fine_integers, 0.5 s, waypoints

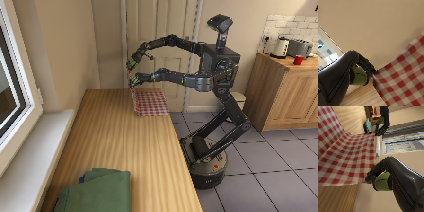R 638 -179 1018, 66 12 -75, 4 98 20, 0, tips 14 57 117, 22 46 122, 3 59 127, -13 49 122, -28 52 109. L 634 137 1019, 61 -8 -79, -78 8 -62, 0, tips 12 -53 119, 21 -54 125, 4 -59 126, -12 -50 122, -28 -52 109. Base. Camera 690 1320 1574, -17 -85 -51, -99 16 5
63758,-17885,101845,1328,24201,2219,0,1402,5665,11724,2235,4631,12205,303,5866,12661,-1281,4949,12202,-2804,5158,10915,63377,13680,101853,-17495,19522,-6829,0,1161,-5318,11864,2120,-5405,12522,385,-5884,12615,-1245,-5026,12205,-2757,-5166,10937,0,0,0

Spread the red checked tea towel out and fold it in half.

67128,-17945,104590,1338,24200,2211,0,1974,7615,10404,1918,3505,11591,478,4255,11847,-1279,5009,12197,-2797,5156,10916,66827,13628,104569,-17479,19508,-6837,0,2033,-7581,10413,1895,-3355,11453,486,-4481,11914,-1246,-5111,12206,-2747,-5212,10939,-15,-4,-1
